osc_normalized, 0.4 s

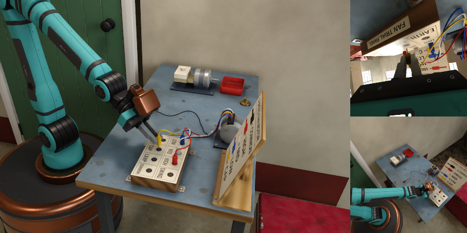R 601 -194 80, 80 -29 -52, 34 94 0, 13. Camera 870 -898 650, -24 80 -54, 95 30 2

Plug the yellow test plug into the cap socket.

[0.001, 0.001, -0.042, 0.000, 0.000, 0.000, 1.00]
